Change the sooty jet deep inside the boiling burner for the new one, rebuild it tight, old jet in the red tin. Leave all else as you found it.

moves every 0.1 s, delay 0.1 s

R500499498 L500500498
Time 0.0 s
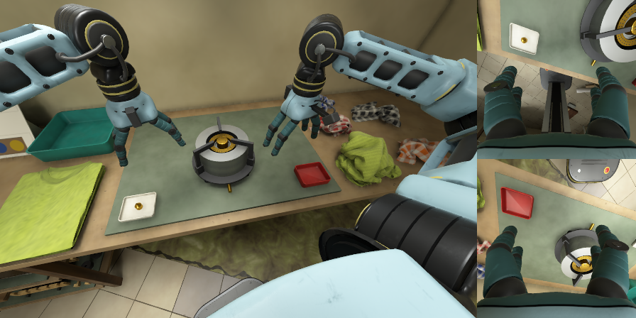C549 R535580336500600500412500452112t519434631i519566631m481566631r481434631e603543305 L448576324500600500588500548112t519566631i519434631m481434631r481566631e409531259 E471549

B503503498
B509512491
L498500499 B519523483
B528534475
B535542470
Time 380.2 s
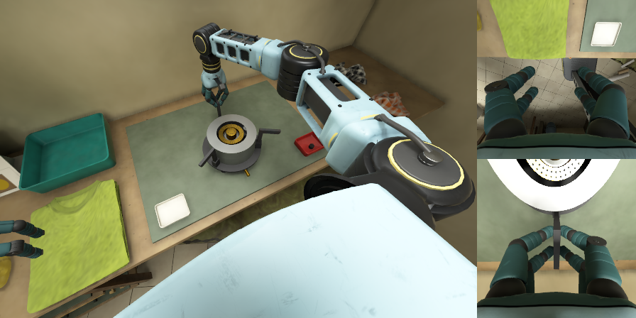C559 R478620389500600500411500455003t518491630i519510631m481510631r481490630e534558337 L399590252502600501588498547062t519539631i519461631m481461631r481539631e386548177 E466559

R508482498502540500500
R510491498503554500500
R511497497502563500500e511498501
R511500496502567500500e507498502
R510500495501568500500e505499501
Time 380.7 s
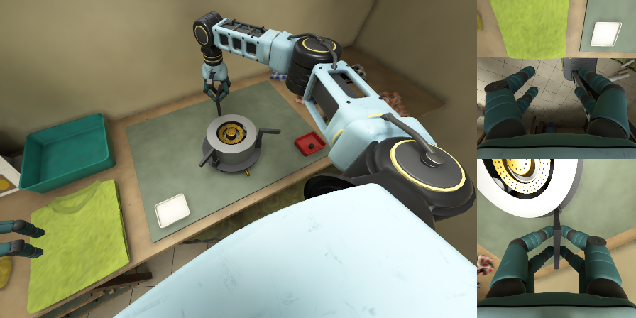C559 R481614389501600503402500519003t518491630i519510631m481510631r481490630e539556338 L399590253502600501588498547062t519539631i519461631m481461631r481539631e386548177 E466559

R509501493500568500500e504500501
R507501492500568500500e503502500
R507501491500568500500e505500500
R505500490500568500500
R503500490500568501500
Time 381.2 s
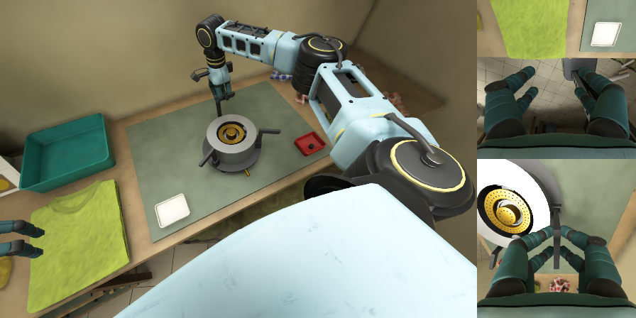C559 R484615386504600501462500592003t518491630i519510631m481510631r481490630e542555338 L399590253502600501588498547062t519539631i519461631m481461631r481539631e386547177 E466559

R501501489499568501500
R500502490498568501500t500526483m500460467
R502504492494568503500e504505500
R503506495491565506500e508505500
R505507497490556509500
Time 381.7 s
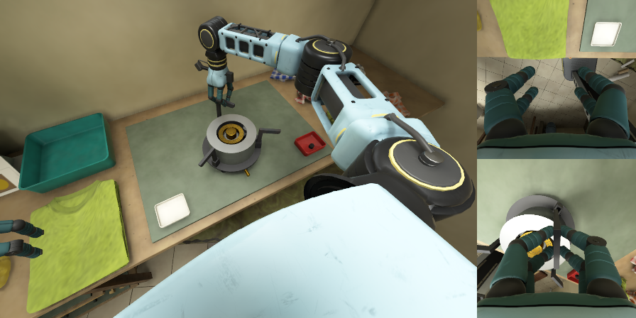C559 R484616383500600495556504583003t518491630i519510631m481510631r481490630e545557338 L399590253502600501588498547062t519539631i519461631m481461631r481539631e386548177 E466559

R505506499491544509500
R504504499494527507500
hold
hold
hold
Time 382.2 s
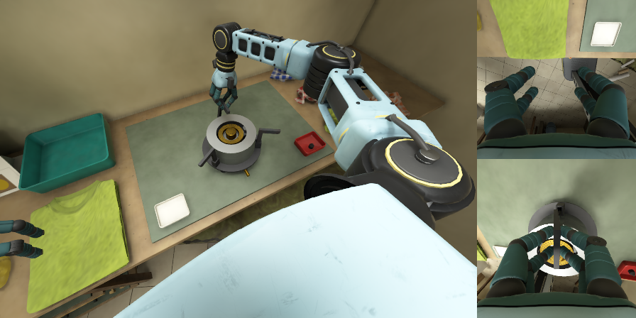C559 R485618382486598488587518546003t518491630i519510631m481510631r481490630e550559338 L399590253502600501588498547062t519539631i519461631m481461631r481539631e386548177 E466559

hold
R501498499501500500500
hold
hold
R501499498500500500500
